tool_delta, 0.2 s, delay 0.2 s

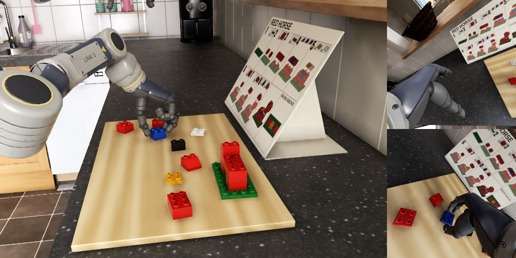R -99 317 820, 0 100 0, 84 0 54, 38, tips 15 20 124, 24 73 125, 6 73 125, -10 40 66, -21 39 59. L -178 35 1068, 0 100 0, -92 0 -39, 96, tips 15 12 123, 21 -106 124, 4 -106 125, -13 -107 122, -28 -104 102. Base. Camera 1253, -1 36 93, 100 3 0

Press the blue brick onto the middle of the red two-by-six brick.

R501500506500500500487t500506500i500492500m500493500r500500500l500500500 L500500500 B500500500
